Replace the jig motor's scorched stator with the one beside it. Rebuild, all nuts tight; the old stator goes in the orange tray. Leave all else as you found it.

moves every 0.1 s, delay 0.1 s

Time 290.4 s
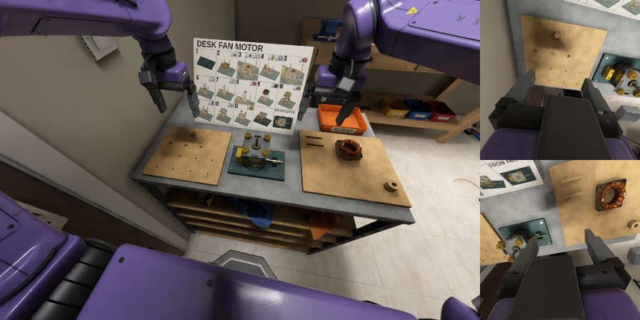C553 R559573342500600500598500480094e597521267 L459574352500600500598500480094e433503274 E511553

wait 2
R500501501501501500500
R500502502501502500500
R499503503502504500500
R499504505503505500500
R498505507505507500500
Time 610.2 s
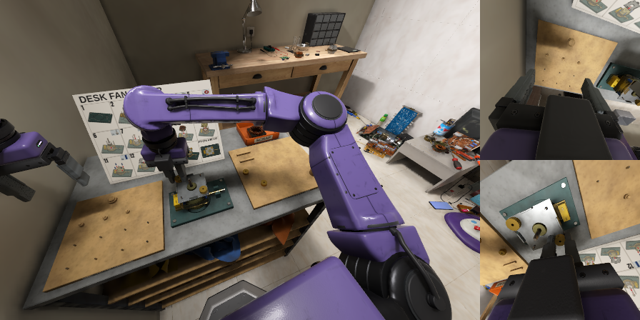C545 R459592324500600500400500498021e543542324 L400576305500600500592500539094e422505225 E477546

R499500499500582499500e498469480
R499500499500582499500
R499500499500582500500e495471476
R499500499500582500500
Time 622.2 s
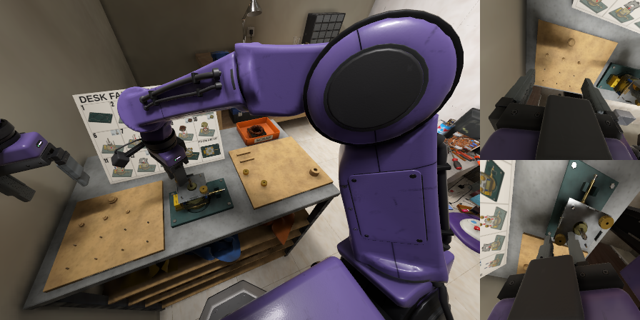C545 R459592323500600500584500446032e531513290 L400576305500600500592500538094e422505225 E477546

R500500501500422500500e516515535
R500500501500422500500
R500500501500422500500
R500499500500422500500e513523533
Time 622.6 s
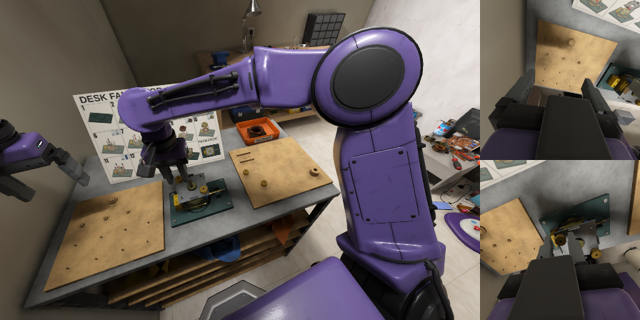C545 R459592324500600500596500528032e537517301 L400576305500600500592500538094e422505225 E477546

R500499500500422500500
R500499500500422500500
R500500501500422500500e508527528
R500500500500422500500
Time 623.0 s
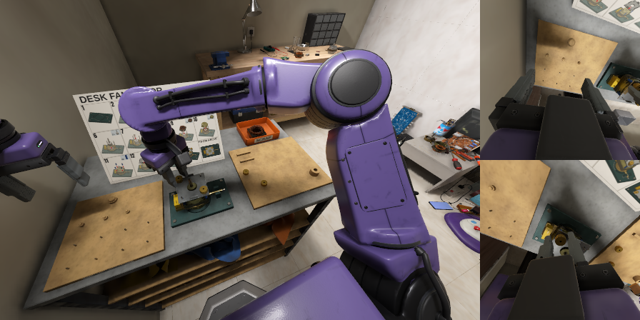C545 R459592323500600500542500591032e540524310 L400576305500600500592500538094e422505225 E477546

R500500500500422500500e505530525
R501500500500422500500
R501500500500422500500e502531521
R500500501500422500500
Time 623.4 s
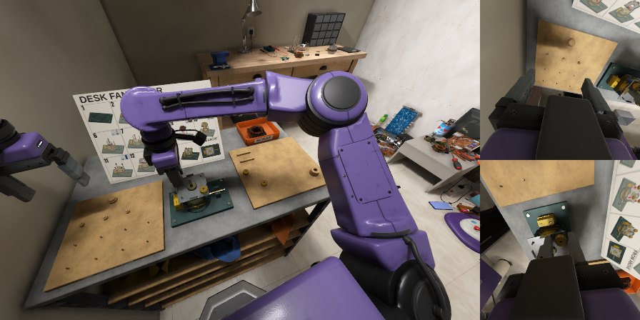C545 R459592323500600500469500595032e542533318 L400576305500600500592500538094e422505225 E477546

R500500500500422500500e499533518
R500500501500422500500
R500500500500426500500e497532514
R500500501500445500500
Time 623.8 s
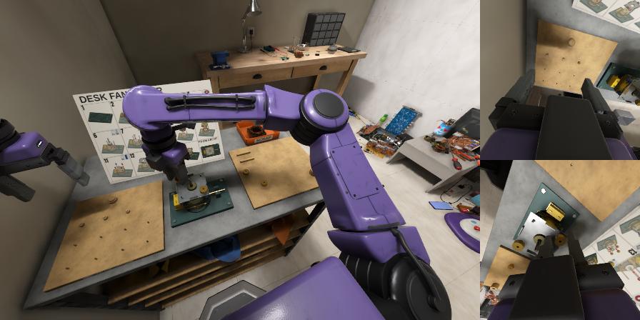C545 R459592323500600500404500529032e542543324 L400576305500600500592500538094e422505225 E477546

hold
hold
hold
R500500499500499500500
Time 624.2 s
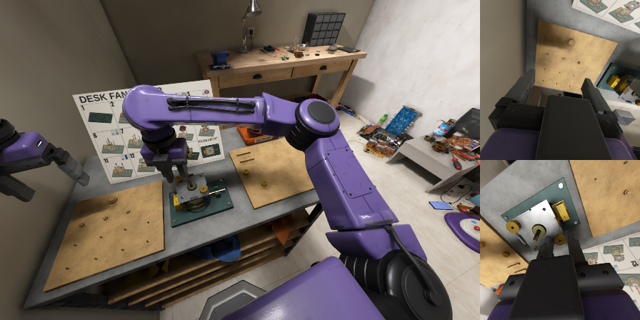C545 R459592324500600500400500493032e542548326 L400576305500600500592500538094e422505225 E477546

hold
R500500499500500500469
hold
R500500500
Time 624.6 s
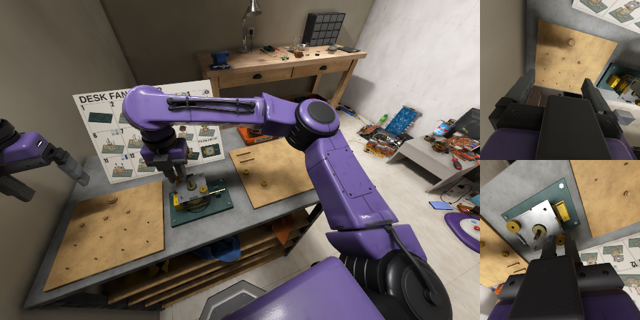C545 R459592324500600500400500492021e542548327 L400576305500600500592500538094e422505225 E477546

hold
R500500500500504500500
R500500500500524500500
R500500500500547500500e501480492
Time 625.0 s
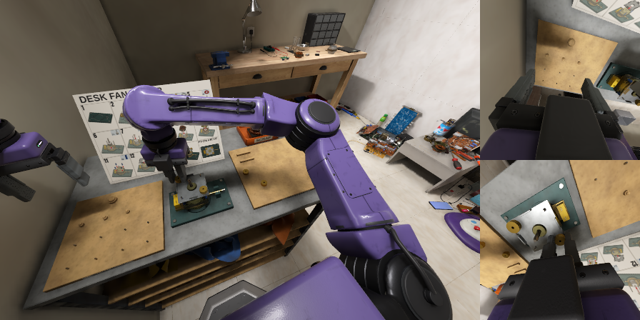C545 R459592324500600500400500494021e542548327 L400576305500600500592500538094e422505225 E477546

R500500500500566499500
R500500500500575499500e501471486
R500500500500578499500
R500500500500579500500e499470482
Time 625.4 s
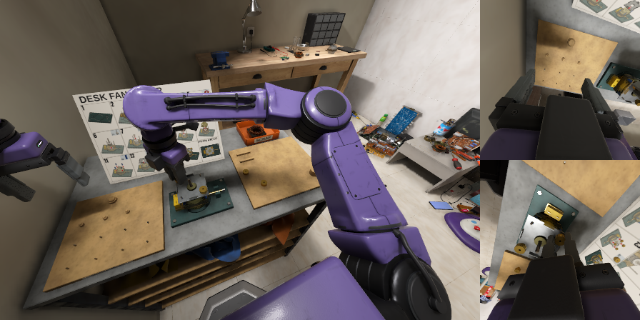C545 R459592324500600500419500558021e543541324 L400576305500600500592500539094e422505225 E477546

R500500500500579500500
R499500500500579500500e496471478
R499500500500579500500
R499500500500580500500e493472475
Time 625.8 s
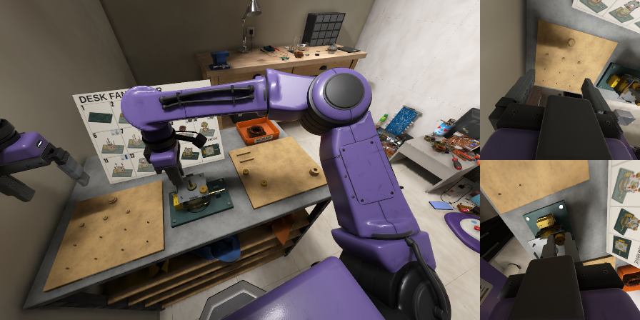C545 R459592324500600500491500600021e542531317 L400576305500600500592500538094e422505225 E477546

R499500500500580500500
R499500500500580500500e491475472
R499500500500580500500
R499500500500579500500
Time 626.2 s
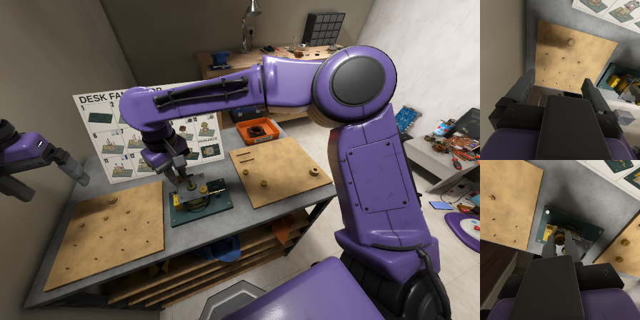C545 R459592324500600500562500578021e540523309 L400576305500600500592500538094e422505225 E477546

R500500500500580500500e486480468
R500500500500580499500
R500500500501580499500
R500500500501576499500e483487467
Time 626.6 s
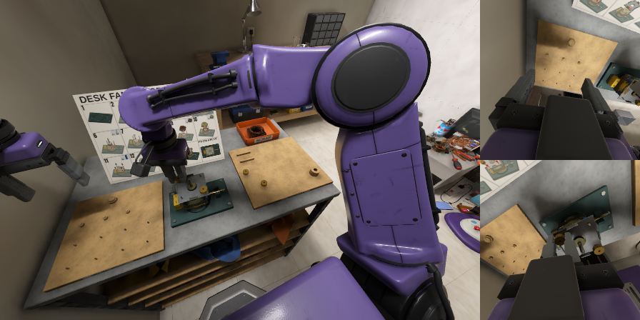C545 R459592323500600499600500493021e536516299 L400576305500600500592500538094e422505225 E477546

R500500500501556500500
hold
R500500501500515500500
R500500501500506500500
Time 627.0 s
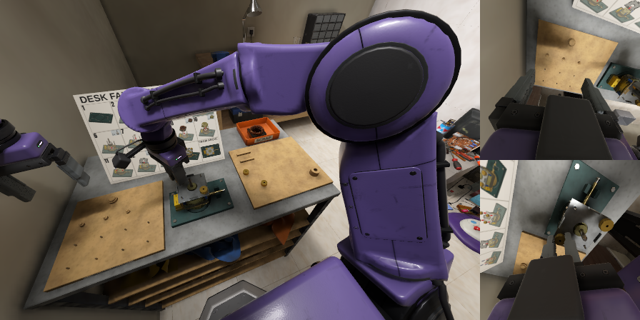C545 R459592323500600500581500442021e532513291 L400576305500600500592500538094e423505226 E477546

hold
hold
R500500500500506500500
R500500500500512500500
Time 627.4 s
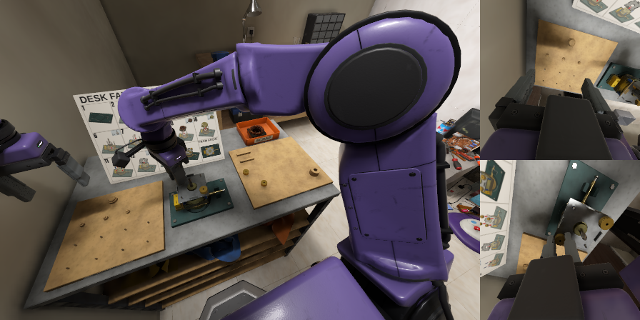C545 R459592324500600500578500438021e532513291 L400576305500600500592500538094e422505226 E477546

R500500500500517500500
R500500500500519500500
R500500500500519500500
R500500500500518500500
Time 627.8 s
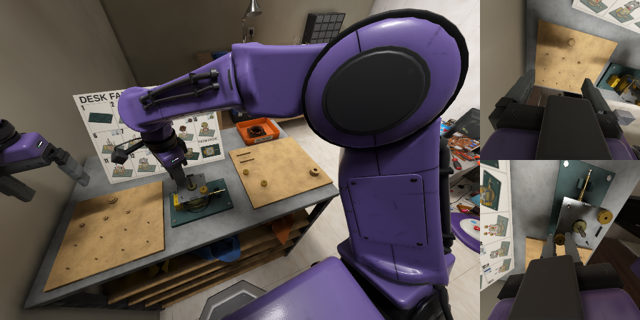C545 R459592324500600500567500426021e531512289 L400576305500600500592500538094e422505225 E477546

R500500500500513500500
R500500500500508500500
hold
R500500500
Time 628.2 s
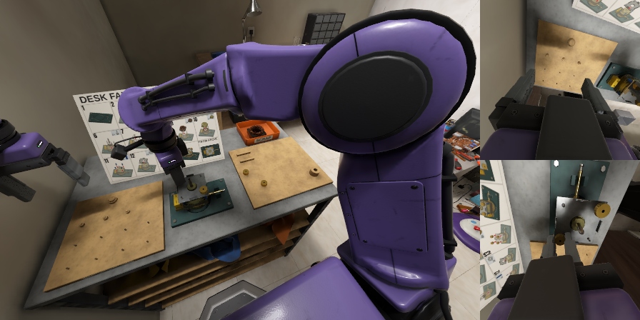C545 R459592324500600500557500418021e530512286 L400576305500600500592500538094e422505225 E477546

hold
hold
R500500500500500500510
hold
hold
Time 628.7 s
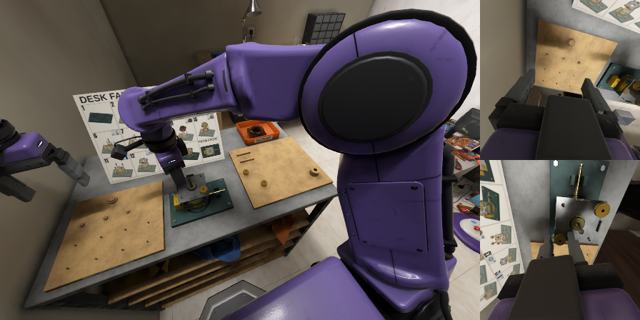C545 R459592324500600500556500417031e529512286 L400576305500600500592500538094e422505225 E477546

hold
R501492500500497500500
R501479500500491500500
R508471504500477500500
R521474509500458500500e531497518
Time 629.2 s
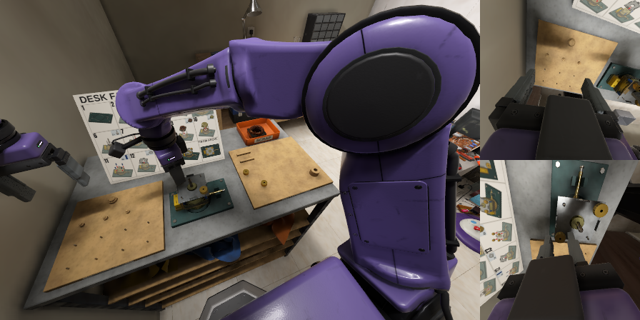C545 R459589324500600500561500421031e530511286 L400576305500600500592500538094e423505225 E477546

R534483516500441500500e544499529
R544492520500430500500e553504537
R549497523500425500500e558510539
R551499523500423500500e560516539
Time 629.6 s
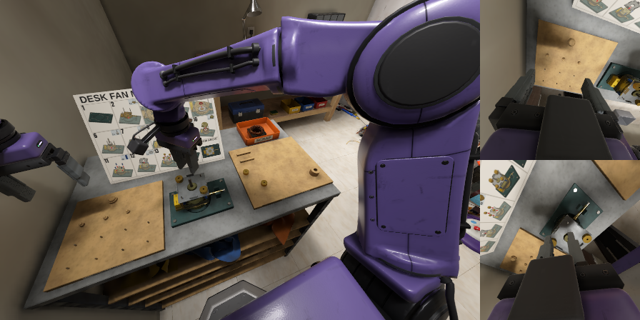C545 R469583328500600500596500470031e542511293 L400576305500600500592500538094e422505225 E477546

R551500523500423499500e560522538
R551500524500423499500e559527535
R552500524500422499500e557531531
R552500524500422499500e555535527
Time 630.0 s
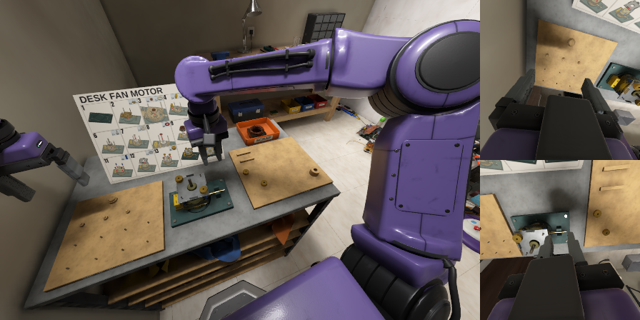C545 R483583334500600500591500542031e561516305 L400576305500600500592500539094e422505225 E477546

R551501524500422500500e552538523
R549503523500422500500e548540520
R544512520500425499500e542542517
R536525516500430499500e534543516
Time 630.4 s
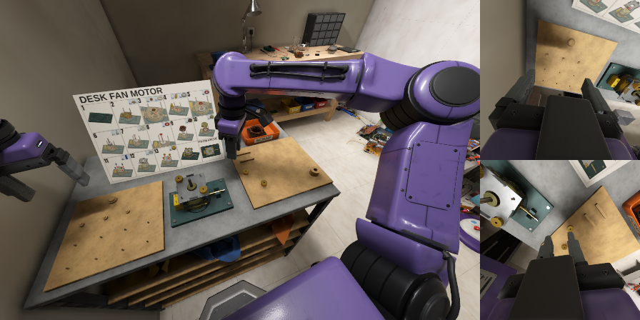C545 R501584343499600500518500598031e578528313 L400576305500600500592500538094e422505225 E477546

R525538511500439499500e525541515
R514548507500448499500e517539515
R507544503501461499500
R503530500500476500500
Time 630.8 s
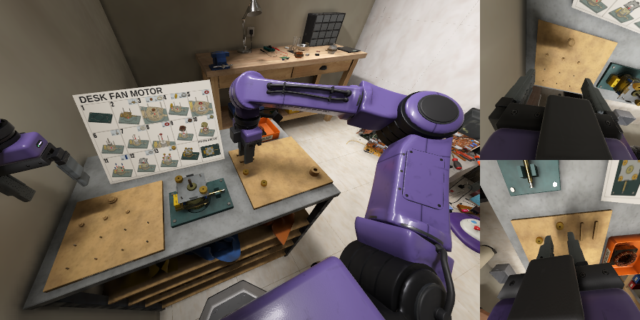C545 R508595346500600500454500589031e587541318 L400576305500600500592500539094e422505225 E477546

hold
R500504499
hold
hold
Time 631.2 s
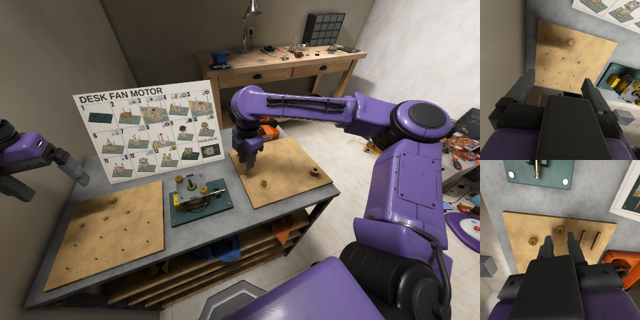C545 R509601346500600500441500581031e589546320 L400576305500600500592500538094e422505225 E477546

hold
R500513500
R500525500
R500533500
R500531500
R500522500
